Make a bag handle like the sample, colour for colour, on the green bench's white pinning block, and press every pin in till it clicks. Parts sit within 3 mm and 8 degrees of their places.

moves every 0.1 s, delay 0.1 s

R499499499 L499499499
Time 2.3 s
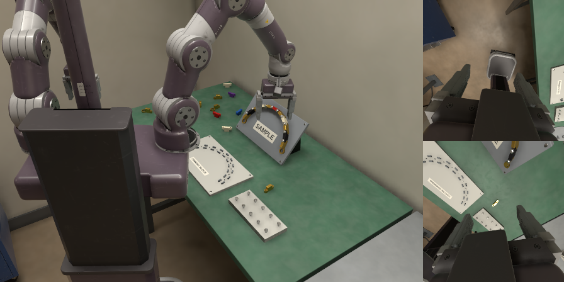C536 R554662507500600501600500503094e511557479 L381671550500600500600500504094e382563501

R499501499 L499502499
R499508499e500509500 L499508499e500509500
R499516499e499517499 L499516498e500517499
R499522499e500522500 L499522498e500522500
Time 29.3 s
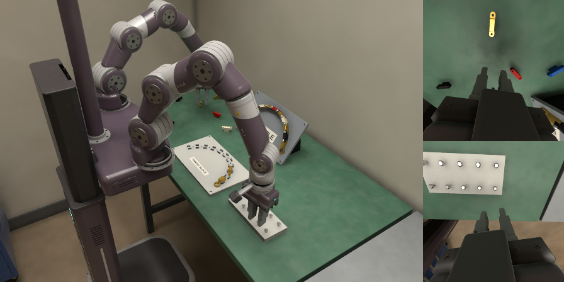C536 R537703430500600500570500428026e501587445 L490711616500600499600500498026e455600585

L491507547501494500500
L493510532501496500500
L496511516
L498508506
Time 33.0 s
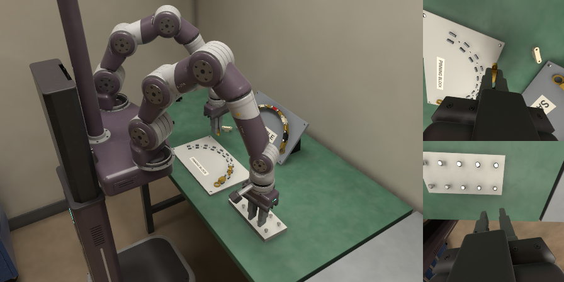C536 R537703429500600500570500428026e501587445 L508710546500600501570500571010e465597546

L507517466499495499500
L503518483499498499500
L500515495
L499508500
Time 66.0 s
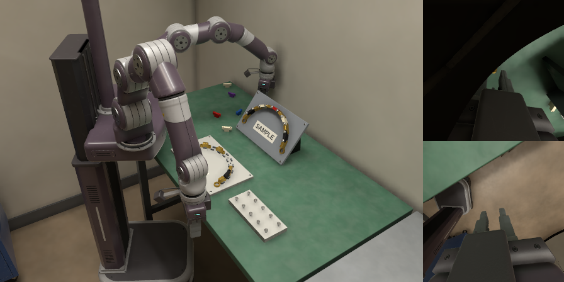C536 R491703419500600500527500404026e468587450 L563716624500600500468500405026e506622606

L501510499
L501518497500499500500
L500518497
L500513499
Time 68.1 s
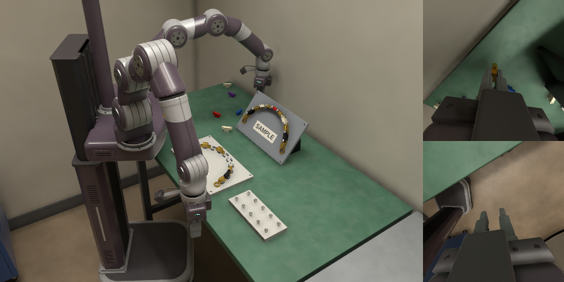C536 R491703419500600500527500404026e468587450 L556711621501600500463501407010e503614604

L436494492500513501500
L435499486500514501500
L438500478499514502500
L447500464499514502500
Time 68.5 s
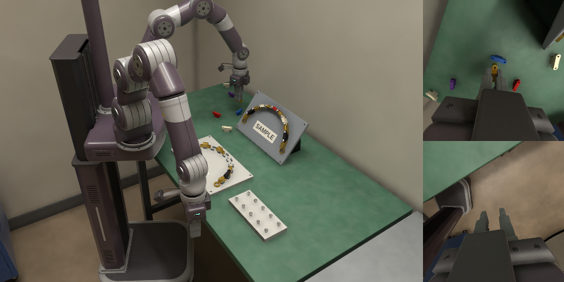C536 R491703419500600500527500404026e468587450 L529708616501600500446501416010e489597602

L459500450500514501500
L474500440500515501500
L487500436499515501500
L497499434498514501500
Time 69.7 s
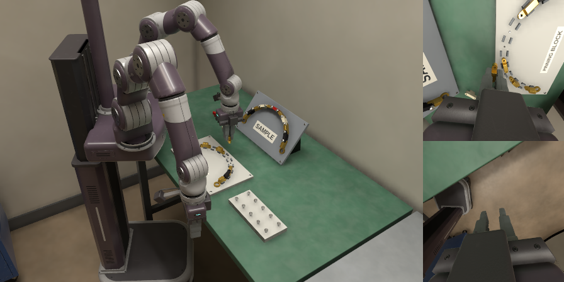C536 R491703419500600500527500404026e468587450 L519709536500600501406500465010e482594558

L502517465498505500500
L501518481
L500515494499501499500
L499508500
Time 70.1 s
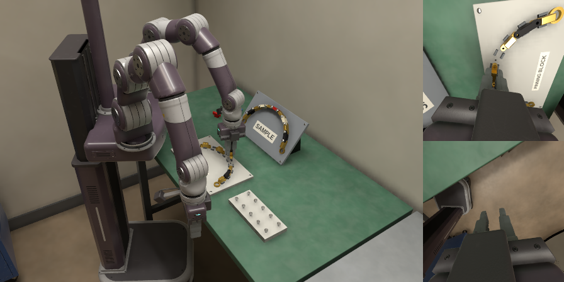C536 R491703419500600500527500404026e468587450 L520715523499600500404500471010e485602548

hold
hold
L499500501
L498502500
L498503500
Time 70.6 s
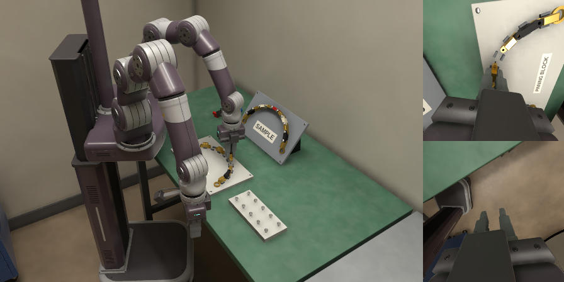C536 R491703419500600500527500404026e468587450 L520717523500600500404500471010e485603547

L498504500
L498505500
L499505501
L499504501
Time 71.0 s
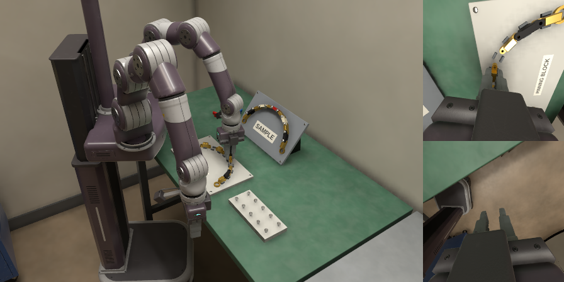C536 R491703419500600500527500404026e468587450 L519719523500600500404500471010e486605547

L499503501
L499502501
hold
hold
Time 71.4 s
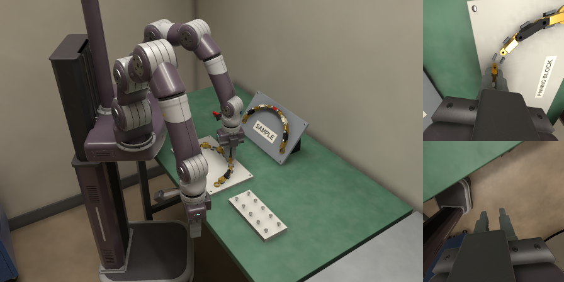C536 R491703419500600500527500404026e468587450 L519721523500600500404500471010e487606546

L499500501500500500516
hold
hold
hold
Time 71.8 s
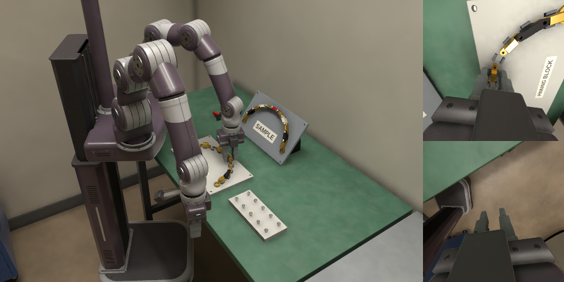C536 R491703419500600500527500404026e468587450 L519721523500600500404500471026e487606546

L499495501
L499486501
L496479508500498500500
L492477523500495500500
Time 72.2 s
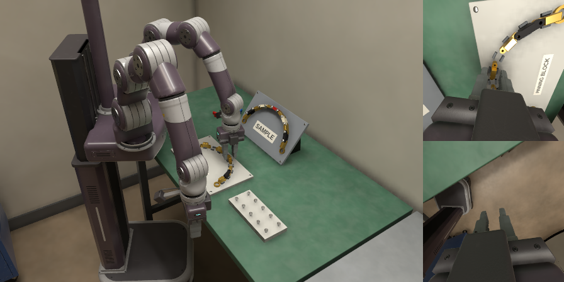C536 R491703419500600500527500404026e468587450 L519717523500600500404500471026e486604547

L487481540501491501500
L482489554502484501500
L479496562503479501500
L478499564503477502500
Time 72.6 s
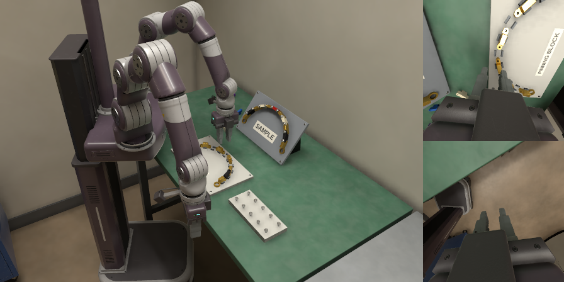C536 R491703419500600500527500404026e468587450 L512711545499600502413500450026e481593560

L477500564503476503500
L476500564504476503500
L476500564504477502500
L474500563503477502500
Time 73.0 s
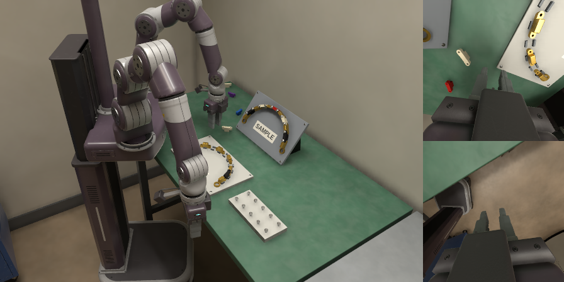C536 R491703419500600500527500404026e468587450 L503711569495600504433499426026e479590571

L471499562503476503500
L469499561503476503500
L467500560503476504500
L465500558503477504500
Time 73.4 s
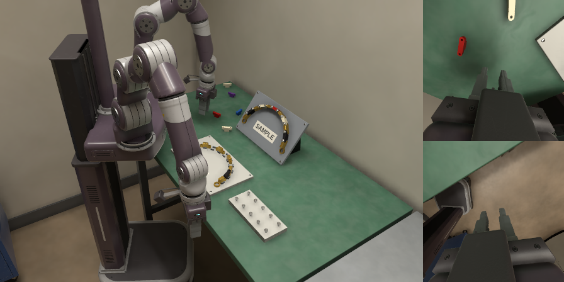C536 R491703419500600500527500404026e468588450 L489711599489599502468499405026e475587593

L465499557503477504500
L463499557502477504500
L463499556502477504500
L463499555502476504500
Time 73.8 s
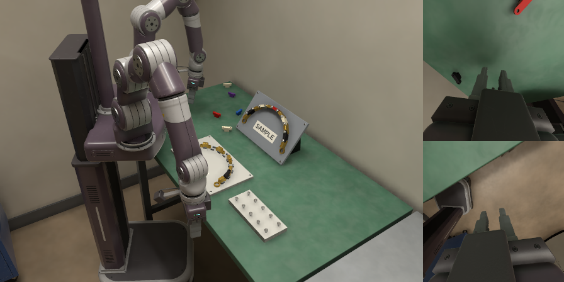C536 R491703419500600500527500404026e468588450 L473711623484599498502498400026e467587610

L465501551502479504500
L470504544502486503500
L478507534502491502500
L487510520501495502500
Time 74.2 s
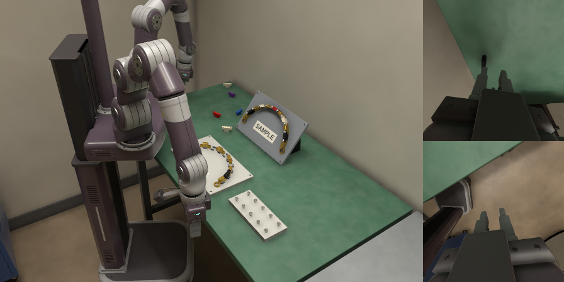C536 R491703419500600500527500404026e468588450 L461712640482598494524499403026e460590621

L494509509
L498504503501499501500
hold
hold
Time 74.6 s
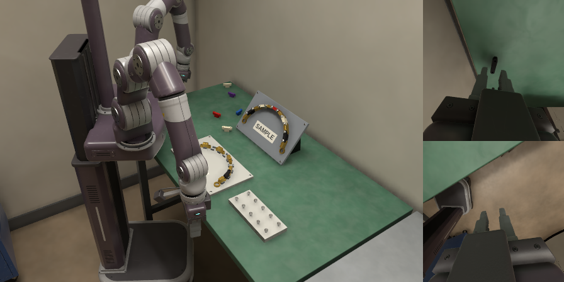C536 R491703419500600500527500404026e468588450 L459715643481598494528499404026e459593626

L500510501
L501519501
L501519501
L500513501
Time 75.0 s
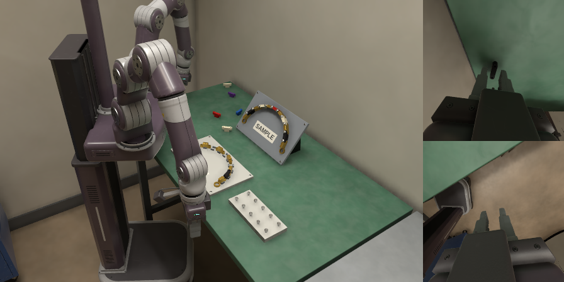C536 R491703419500600500527500404026e468588450 L459722644481598494528500404026e461598630

L500506500
hold
hold
L499500500
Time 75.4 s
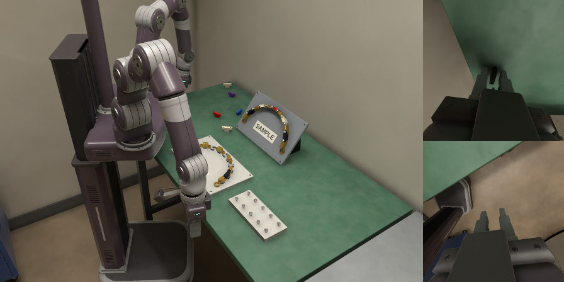C536 R491703419500600500527500404026e468588450 L460723644481598494528500404026e461600630

L499500500500500500473
hold
hold
hold
L500498500
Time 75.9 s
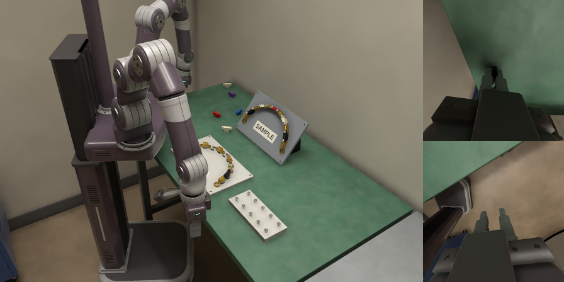C536 R491703419500600500527500404026e468588450 L459723644481598494528500404010e461600630

L500491500
L500481498
L505471491500501500500
L512466481
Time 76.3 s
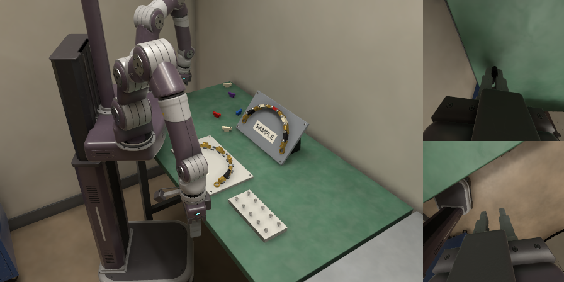C536 R491703419500600500527500404026e468587450 L461716642481598495527500404010e460593625

L522473467499502500500
L530486454499503500500
L534495448499503499500
L534499447498503499500
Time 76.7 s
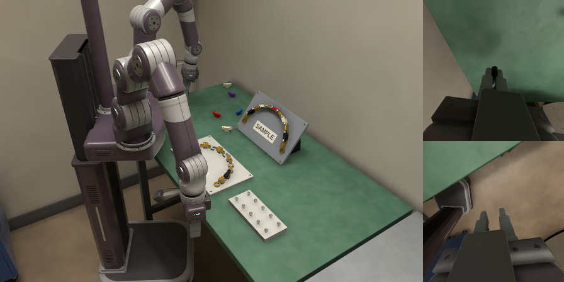C536 R491703419500600500527500404026e468587450 L471708627480598497524502403010e463587614

L531500445498503499500
L527500443498503498500
L522500441498503498500
L517500439498503499500
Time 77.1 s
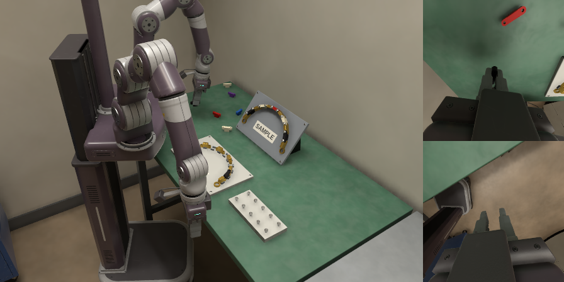C536 R491703419500600500527500404026e468587450 L484708603480598498519502402010e472586598

L511500438497503500500
L506500437497503500500
L501500437498503499500
L497500437498503499500
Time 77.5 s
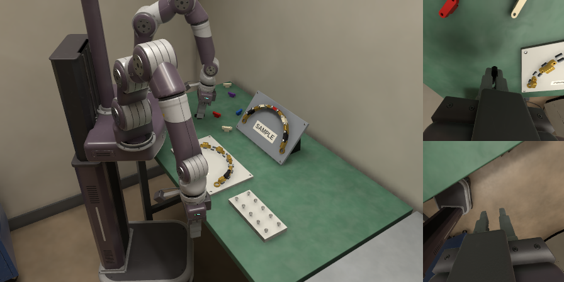C536 R491703419500600500527500404026e468587450 L489708576480598499514502401010e476586581

L495501438497503500500
L495504443497503501500
L496511456
L497517470498501500500
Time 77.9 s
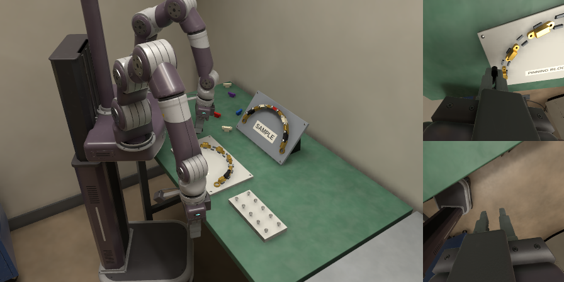C536 R491703418500600500527500404026e468587450 L487711549480598500509502400010e475589562

L499518485
L500514496
L499508501
hold
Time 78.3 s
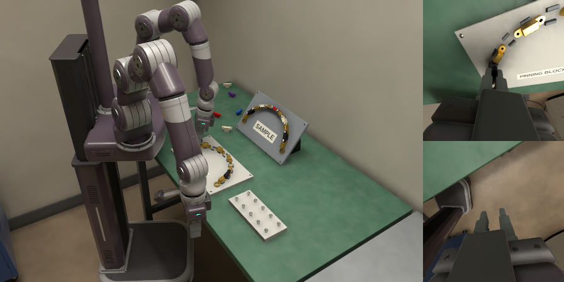C536 R491703419500600500527500404026e468587450 L487717545480598499508500400010e478594558

hold
hold
hold
L500500502
L501501502
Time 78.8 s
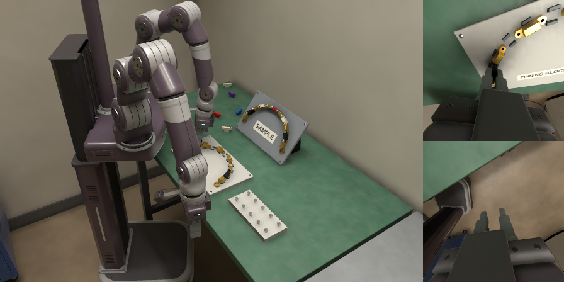C536 R491703419500600500527500404026e468587450 L487717545481598499509500400010e478594558

L500503502
L499505501
L499505501
L500505501
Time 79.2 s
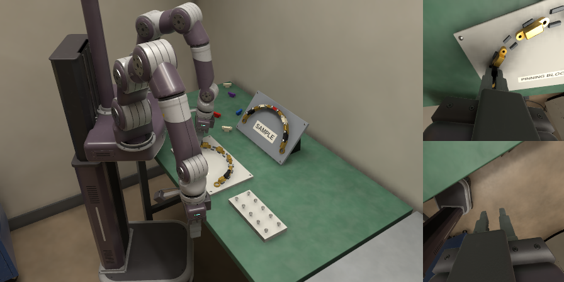C536 R491703419500600500527500404026e468587450 L487719545480598499509500400010e479596557

L499505501
hold
hold
hold
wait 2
